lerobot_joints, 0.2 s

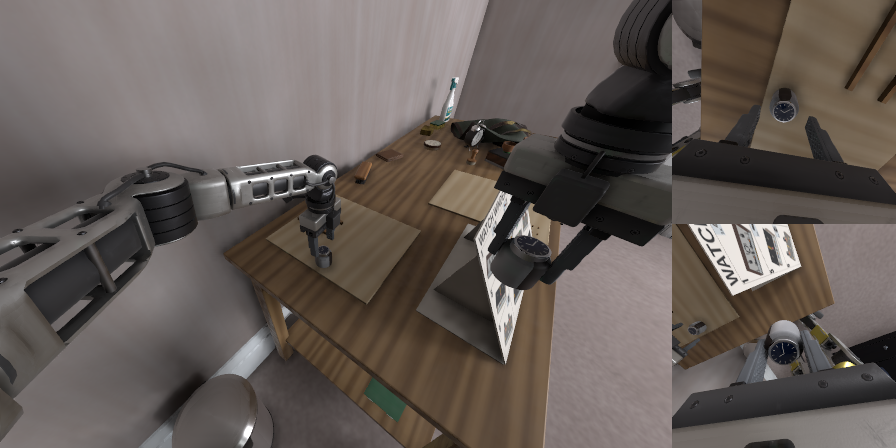R joints 104 48 -78 120 110 -104 116, 343 -166 1109, 0 1 -100, -64 -76 0, 46. L joints 79 18 -92 57 -96 80 -72, 564 127 864, 0 0 -100, 93 -37 0, 64. Torso joints 430. Base. Head 10 40. Camera 124 15 1313, 75 13 -64, 17 -99 0
{"right_j1.pos": 104.0, "right_j2.pos": 48.2, "right_j3.pos": -77.9, "right_j4.pos": 120.2, "right_j5.pos": 110.1, "right_j6.pos": -104.0, "right_j7.pos": 115.7, "right_grip.pos": 42, "left_j1.pos": 78.9, "left_j2.pos": 17.6, "left_j3.pos": -92.2, "left_j4.pos": 56.5, "left_j5.pos": -95.7, "left_j6.pos": 79.6, "left_j7.pos": -72.1, "left_grip.pos": 58, "t1.pos": 430.2, "forward.pos": 0.0, "left.pos": 0.0, "turn_left.pos": 0.0, "pan.pos": 9.9, "tilt.pos": 40.1}

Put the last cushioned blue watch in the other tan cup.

{"right_j1.pos": 104.1, "right_j2.pos": 48.1, "right_j3.pos": -77.9, "right_j4.pos": 120.2, "right_j5.pos": 110.1, "right_j6.pos": -104.0, "right_j7.pos": 115.7, "right_grip.pos": 38, "left_j1.pos": 77.4, "left_j2.pos": 16.9, "left_j3.pos": -92.6, "left_j4.pos": 55.1, "left_j5.pos": -96.3, "left_j6.pos": 78.1, "left_j7.pos": -72.7, "left_grip.pos": 58, "t1.pos": 430.2, "forward.pos": 0.0, "left.pos": 0.0, "turn_left.pos": 0.0, "pan.pos": 9.9, "tilt.pos": 40.1}
